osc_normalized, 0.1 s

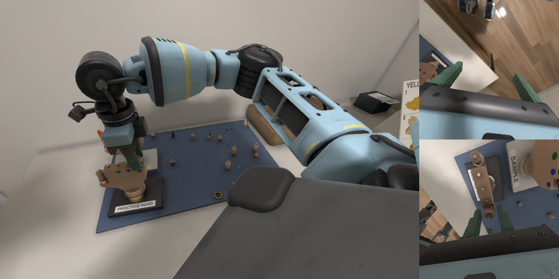R 503 -191 173, -1 -1 -100, 75 -66 0, 34. L 322 173 366, 0 0 -100, 0 100 0, 110. Base. Head -52 40. Camera 177 -67 487, 47 -61 -64, -79 -61 0

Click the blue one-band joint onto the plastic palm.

[-0.028, -0.050, 0.056, 0.000, 0.000, 0.000, 0.38, 0.000, 0.000, 0.000, 0.000, 0.000, 0.000, -1.00, 0.000, 0.000, 0.000, 0.000, 0.000]
